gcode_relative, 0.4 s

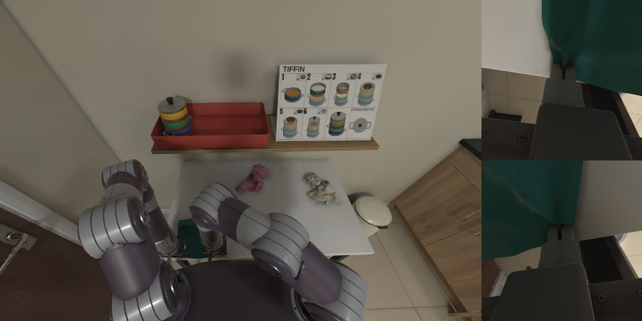R 245 103 13, 0 0 -100, 2 -100 0, 3. L 235 271 13, -1 -1 -100, 2 -100 1, 2. Base. Head 0 48. Camera 20 1 884, 67 0 -74, 0 -100 0

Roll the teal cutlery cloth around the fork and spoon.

T1 G91 G1 X0.5 Y3.5 Z-0.5 A0.0 B0.0 C0.0 S0.0
T2 G91 G1 X0.0 Y0.0 Z0.0 A0.0 B0.0 C0.0 S0.0
